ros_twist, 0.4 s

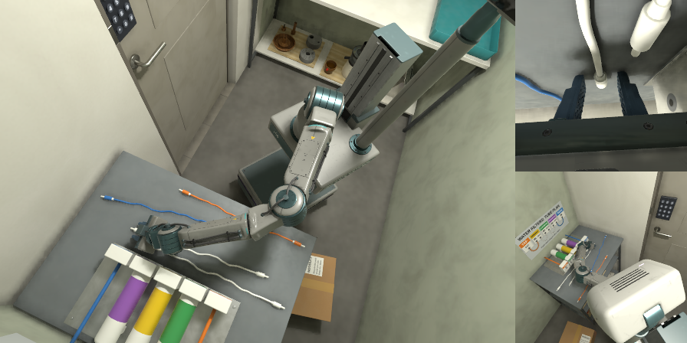R 791 10 16, 45 -53 -72, 76 64 1, 36. Base. Camera 598 305 1004, -27 -26 -93, -85 52 10

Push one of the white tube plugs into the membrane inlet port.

twist: {linear: {x: 0.000, y: 0.000, z: 0.000}, angular: {x: 0.00, y: 0.00, z: 0.00}}
gripper: {position: 0.000}
cmd_vel: {linear: {x: 0.000, y: 0.000}, angular: {z: 0.000}}
